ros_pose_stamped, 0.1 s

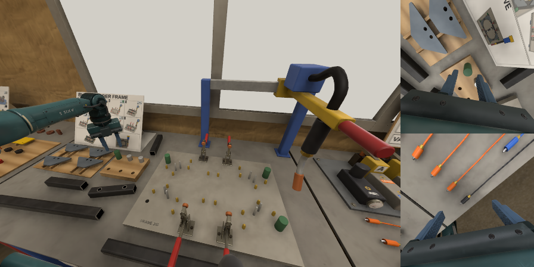R 192 -496 73, 1 0 -100, -50 -87 0, 110. L 516 497 88, 0 0 -100, 71 -71 0, 42. Base. Camera 117 17 465, 83 16 -54, 19 -98 0
right_pose: {position: {x: 0.1923, y: -0.4957, z: 0.0727}, orientation: {x: -0.966, y: 0.257, z: -0.006, w: 0.001}}
right_gripper: {position: 0.1100}
left_pose: {position: {x: 0.5162, y: 0.4966, z: 0.0877}, orientation: {x: 0.924, y: 0.383, z: -0.001, w: 0.002}}
left_gripper: {position: 0.0422}
base: {forward: 0.0000, left: 0.0000, turn_left: 0.000}

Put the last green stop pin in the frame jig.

right_pose: {position: {x: 0.1923, y: -0.4957, z: 0.0728}, orientation: {x: -0.966, y: 0.257, z: -0.006, w: 0.001}}
left_pose: {position: {x: 0.5174, y: 0.4958, z: 0.0787}, orientation: {x: 0.924, y: 0.383, z: -0.001, w: 0.001}}
base: {forward: 0.0000, left: -0.0001, turn_left: 0.000}
